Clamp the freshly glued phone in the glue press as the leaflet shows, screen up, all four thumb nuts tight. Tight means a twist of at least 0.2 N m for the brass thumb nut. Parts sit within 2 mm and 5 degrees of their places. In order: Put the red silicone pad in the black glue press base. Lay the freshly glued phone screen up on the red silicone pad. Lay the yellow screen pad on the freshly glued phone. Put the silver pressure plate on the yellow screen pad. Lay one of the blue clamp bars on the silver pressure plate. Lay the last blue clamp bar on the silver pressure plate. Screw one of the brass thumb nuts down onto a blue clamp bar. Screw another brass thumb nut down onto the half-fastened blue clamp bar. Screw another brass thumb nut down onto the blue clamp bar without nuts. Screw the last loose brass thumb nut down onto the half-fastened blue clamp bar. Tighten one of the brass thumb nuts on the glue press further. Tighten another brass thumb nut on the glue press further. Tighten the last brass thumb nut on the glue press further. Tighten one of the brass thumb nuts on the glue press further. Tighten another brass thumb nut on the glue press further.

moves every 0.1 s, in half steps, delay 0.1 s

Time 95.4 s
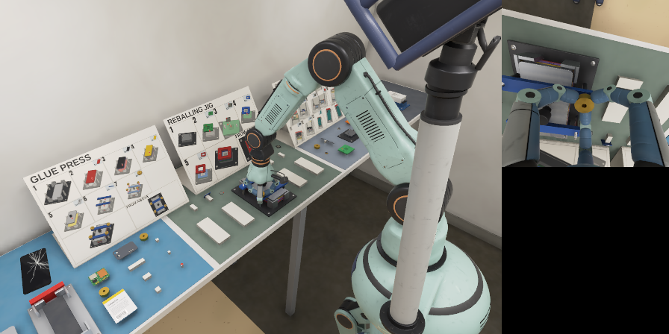C536 R510693469500600500405500468020t500481631i515509632m485509631e552561437

R503500500500620500500
R503500500500620500500
R503500500500618500500
R504500498500618500500
R504500498500618500500
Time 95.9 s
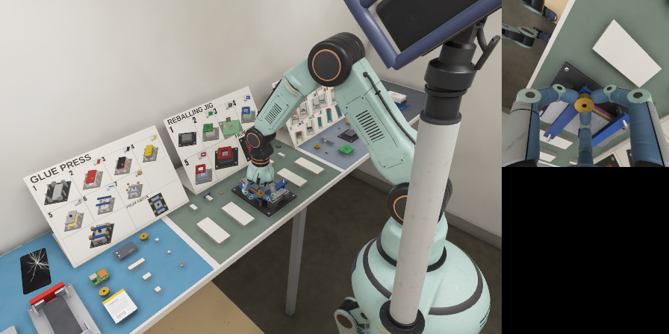C536 R510693470500600500430500572020t500481631i515509632m485509631e552562438

R504500498500620500500
R502500497500620500500
R502500497500620500500
R502500497500620500500i491494494m507492495
R501500496501618498500
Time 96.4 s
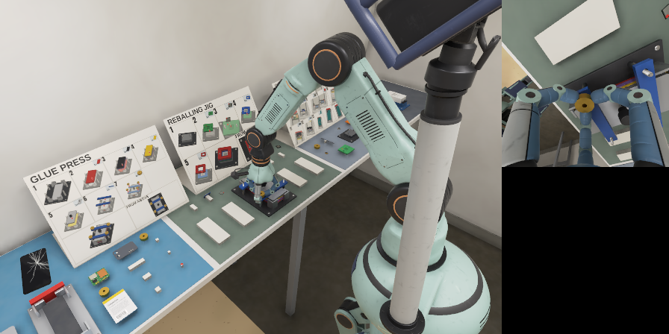C536 R510693470500600500535500594020t500481631i515509632m485509631e552562438

R500500497501618498500
R500500497500618500500
R500500497500618500500t500504498i493496496m505494496
R500500497501618498500t500501499i497499499m502498499
R497500498501610498500t500499500i501501500m499501500
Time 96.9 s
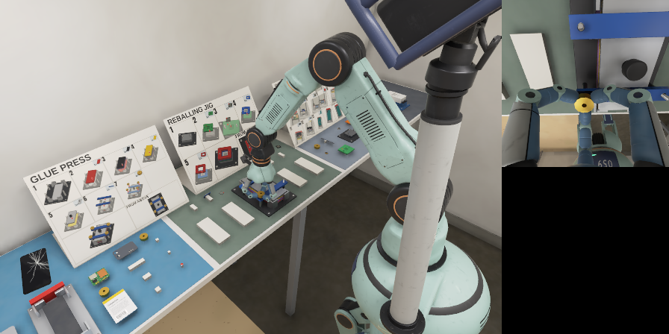C536 R510693470500600499599500510021t500481632i515508632m485509632e552562438

R497500498500570500500t500497500i503502500m498502500
hold
R500500500500504500500
Rt500501500m499500500
R500500500500492500500t500501500i501500500m499500500
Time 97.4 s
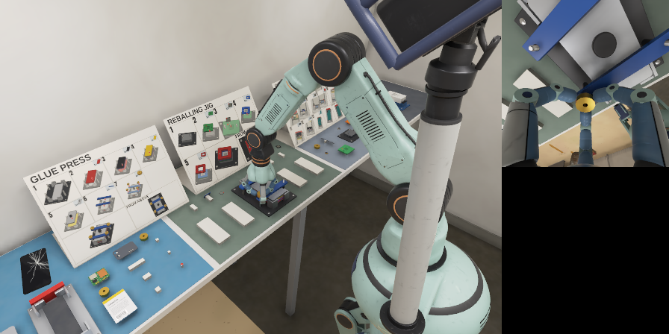C536 R510693469500600499591500458027t500477632i518510632m483511632e552562438

R500500500500450500500i501501500m499500500
R500500500500406500500m499500500
R500500500500386500500t500499501m499500501
R500500500500382500500
R500500500500380500500
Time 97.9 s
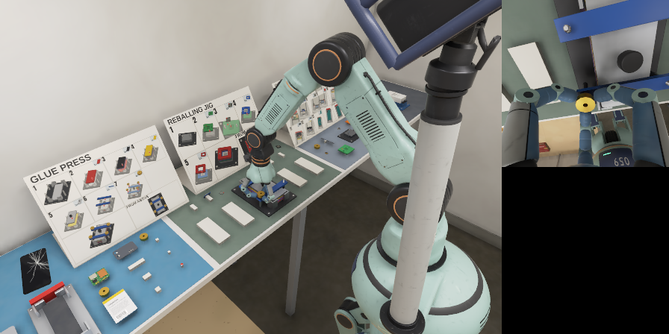C536 R510693469500600500599500515028t500478632i519511632m482511632e552562438

R500500500499382502500
R500500500499380502500
R499500502500380500500
R499500502500380500500
R500500500500382500500
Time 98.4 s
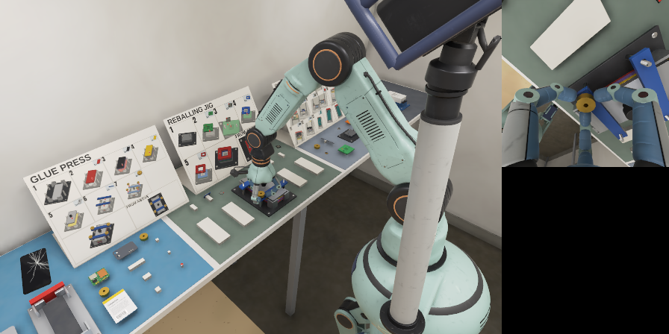C536 R510693469500600500528500596029t500478632i519511632m481511633e552562438

R500500500500382500500
R500500500498380499500
R500500500498382499500
R500500500500382500500
R500500500500380500500
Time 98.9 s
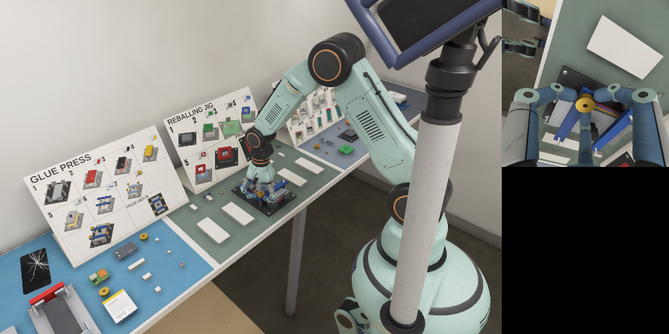C536 R510693469500600500426500568029t500478632i519511632m481511633e552562438

R500500500500382500500
R500500500500382500500
R500500500498382499500
R500500500498380499500
R500500500500380500500
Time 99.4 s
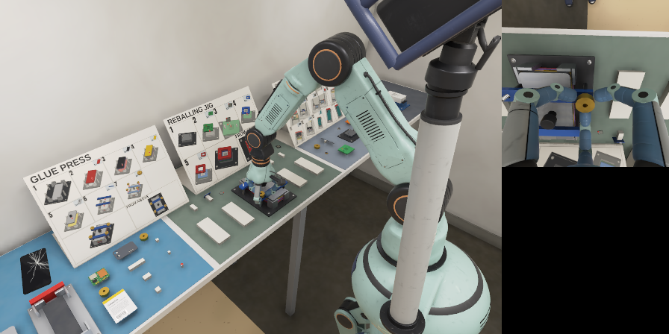C536 R510693469500600500407500463029t500478633i519511632m481511633e552562438

R500500500500382500500
R500500500500380500500
R500500500500380500500
R500500500500380500500
R500500500500382500500
